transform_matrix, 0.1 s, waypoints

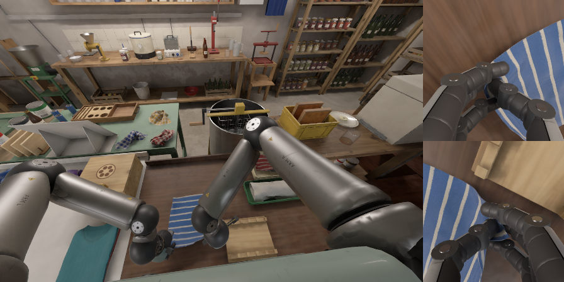R 262 -44 55, 16 -5 -99, -87 -48 -11, 0, tips 0 -3 143, 23 -4 142, 0 12 150, -23 -4 143. L 245 160 63, 15 -4 -99, 87 -47 15, 0, tips 0 3 143, 23 7 143, 0 -12 150, -23 6 143. Base. Camera 134 -7 778, 68 -8 -73, -11 -99 0
right matrix: 0.465 -0.871 0.158 0.262 -0.877 -0.478 -0.052 -0.044 0.121 -0.114 -0.986 0.055; gripper: 0.000; thumb: 0.000 -0.003 0.143; index: 0.023 -0.004 0.142; middle: 0.000 0.012 0.150; ring: -0.023 -0.004 0.143
left matrix: 0.469 0.870 0.153 0.245 0.882 -0.469 -0.038 0.160 0.039 0.153 -0.987 0.063; gripper: 0.000; thumb: 0.000 0.003 0.143; index: 0.023 0.007 0.143; middle: 0.000 -0.012 0.150; ring: -0.023 0.006 0.143
base: 0.000 0.000 0.000

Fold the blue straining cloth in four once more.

right matrix: 0.461 -0.872 0.165 0.252 -0.878 -0.475 -0.058 -0.045 0.129 -0.118 -0.985 0.051; thumb: 0.000 0.010 0.136; index: 0.023 -0.005 0.142; middle: 0.000 -0.007 0.142; ring: -0.023 -0.005 0.143
left matrix: 0.469 0.867 0.167 0.235 0.882 -0.469 -0.045 0.160 0.040 0.168 -0.985 0.058; thumb: 0.000 -0.009 0.137; index: 0.023 0.008 0.143; middle: 0.000 0.006 0.143
